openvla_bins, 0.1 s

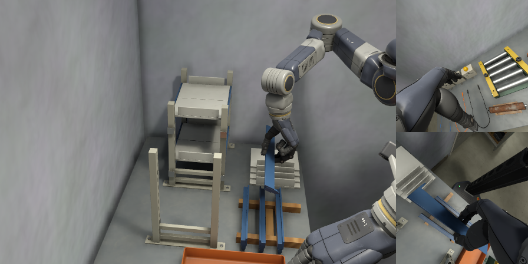R 211 65 1310, -48 75 46, 88 43 20, 25, tips 14 28 124, 23 67 125, 6 68 125, -10 43 56, -22 42 51. L 180 216 631, -1 86 51, 100 -1 3, 96, tips 15 12 123, 21 -106 124, 4 -106 125, -13 -107 122, -28 -104 102. Base. Camera 1812, 1 -86 -51

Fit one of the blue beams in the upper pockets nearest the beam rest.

126 125 127 129 121 139 26 128 128 128 128 128 128 128 128 128 128 128 128 128 128 128 128 128 128 128 128 128 255 128 128 128 128 128 128 128 128 128 128 128 128 128 128 128 128 128 128
